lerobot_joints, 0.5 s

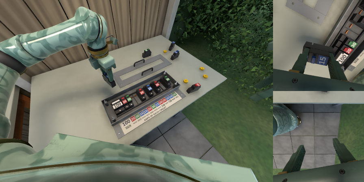R joints 126 80 -107 116 -122 121 -59, 391 -401 212, 0 0 -100, 80 -60 0, 66. L joints 86 46 -72 118 136 -131 -98, 422 196 161, -1 2 -100, -58 -81 -1, 43. Torso joints 326. Base. Head 9 56. Camera 141 11 490, 55 9 -83, 15 -99 0
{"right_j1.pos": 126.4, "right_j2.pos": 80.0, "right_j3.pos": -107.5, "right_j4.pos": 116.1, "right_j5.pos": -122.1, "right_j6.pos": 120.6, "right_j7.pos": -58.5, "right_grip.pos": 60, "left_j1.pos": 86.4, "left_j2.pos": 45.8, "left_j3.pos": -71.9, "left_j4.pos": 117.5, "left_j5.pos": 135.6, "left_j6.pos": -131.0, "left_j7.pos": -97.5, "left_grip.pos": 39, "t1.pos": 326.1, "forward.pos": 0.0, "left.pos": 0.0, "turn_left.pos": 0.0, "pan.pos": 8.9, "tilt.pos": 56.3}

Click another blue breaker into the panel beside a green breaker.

{"right_j1.pos": 126.4, "right_j2.pos": 80.0, "right_j3.pos": -107.4, "right_j4.pos": 116.1, "right_j5.pos": -122.0, "right_j6.pos": 120.6, "right_j7.pos": -58.4, "right_grip.pos": 60, "left_j1.pos": 88.0, "left_j2.pos": 26.5, "left_j3.pos": -76.9, "left_j4.pos": 115.7, "left_j5.pos": 133.1, "left_j6.pos": -129.2, "left_j7.pos": -94.2, "left_grip.pos": 28, "t1.pos": 326.2, "forward.pos": 0.0, "left.pos": 0.0, "turn_left.pos": 0.0, "pan.pos": 8.7, "tilt.pos": 56.3}
